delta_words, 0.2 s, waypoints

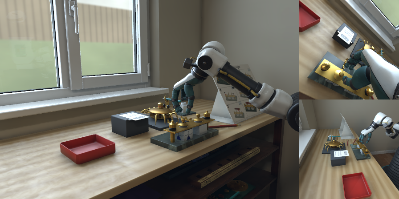R 119 188 839, 0 100 0, -68 0 74, 24, tips 15 27 124, 24 66 125, 6 67 125, -10 40 66, -22 39 59. Base. Camera 317, 0 18 98, 100 2 0

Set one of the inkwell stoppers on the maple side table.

R down 24 tipaway 0 open 1t500500500i500502499m500500500r500499499l500500500 B500501500
